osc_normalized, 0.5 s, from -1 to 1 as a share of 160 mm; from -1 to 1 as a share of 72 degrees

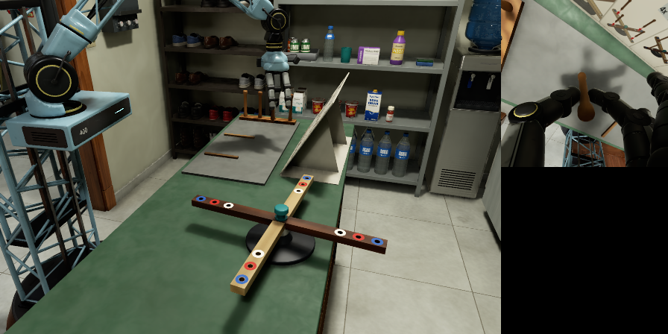R 673 413 177, 2 -4 -100, 41 -91 5, 8, tips 0 -17 175, 30 95 176, 0 14 177, -30 95 176. Base. Camera 883 -958 574, -19 87 -45, 98 21 0

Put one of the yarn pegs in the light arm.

[0.084, -0.764, 0.025, 0.000, 0.000, 0.000, 1.00, 0.000, 0.000, 0.000, 0.000, 0.000, 0.000, 0.000, 0.000, 0.000, 0.000, 0.000, 0.000, 0.000, 0.000, 0.000]
